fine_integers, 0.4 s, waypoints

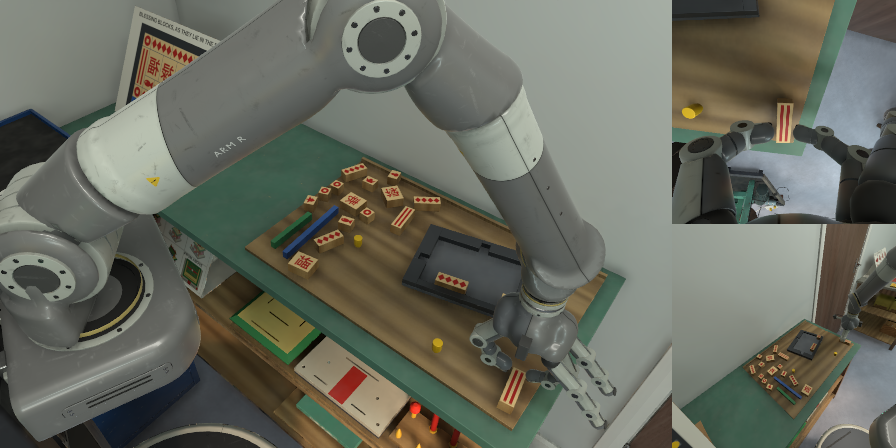R 594 -238 61, 3 -4 -100, 48 -87 5, 22, tips 0 -24 158, 30 125 157, 0 21 160, -30 124 157. Camera 123 -485 805, 36 64 -68, 87 -49 0
59388,-23827,6118,29936,7715,287,2244,0,-2429,15794,3034,12496,15654,0,2145,16012,-3034,12396,15718

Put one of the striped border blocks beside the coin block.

58763,-24668,5398,29924,7714,249,2216,0,-2448,15792,3034,12445,15678,0,2157,16004,-3034,12401,15708
